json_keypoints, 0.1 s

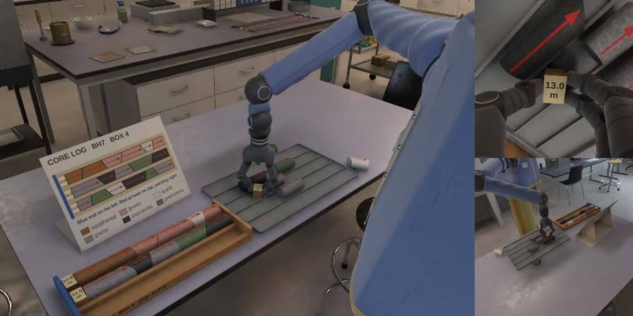R 616 -413 41, 1 -1 -100, -91 -41 0, 24, tips 0 -23 176, 15 24 178, -15 23 178. Base. Camera 102 650 857, 42 -75 -51, -87 -49 0
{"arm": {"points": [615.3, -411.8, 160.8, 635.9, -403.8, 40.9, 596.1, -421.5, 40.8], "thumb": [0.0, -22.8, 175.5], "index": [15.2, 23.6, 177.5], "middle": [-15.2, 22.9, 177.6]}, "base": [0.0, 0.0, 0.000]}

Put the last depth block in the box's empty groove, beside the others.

{"arm": {"points": [614.9, -412.4, 170.2, 628.9, -407.3, 50.2, 602.5, -419.1, 50.1], "thumb": [0.0, 5.1, 163.6], "index": [15.2, 2.1, 169.0], "middle": [-15.2, 0.1, 168.9]}}
